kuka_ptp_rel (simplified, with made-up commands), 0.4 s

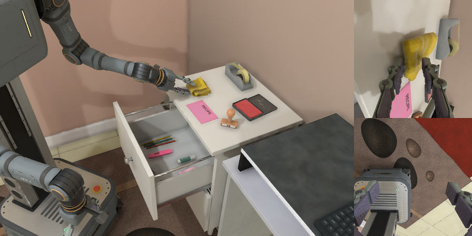R joints 0 0 97 0 -96 0, 423 -216 184, 0 0 -100, 0 -100 0, 106. L joints -14 20 110 -30 -65 155, 484 435 303, 55 63 -55, 36 41 84, 31. Torso joints 631. Camera 870 -521 1048, -31 68 -67, 91 41 0

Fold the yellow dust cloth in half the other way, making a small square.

R: PTP_REL {A1 0.10, A2 -0.08, A3 -0.14, A4 -0.10, A5 0.01, A6 -0.01}
L: PTP_REL {A1 4.95, A2 9.45, A3 3.67, A4 22.73, A5 -15.31, A6 -4.35}
L: GRIP(95.7)
